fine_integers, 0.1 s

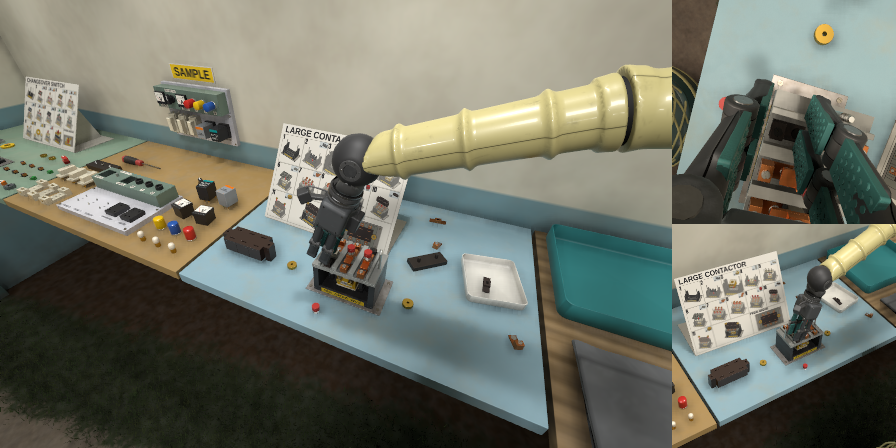R 595 195 142, 4 30 -95, 99 -13 0, 28. Base. Camera 133 25 579, 76 23 -60, 29 -96 0
59535,19543,14203,-21969,-19220,-3451,2816,0,0,0

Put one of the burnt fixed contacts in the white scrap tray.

59621,19647,13587,-21971,-19245,-3571,2237,26,4,-3
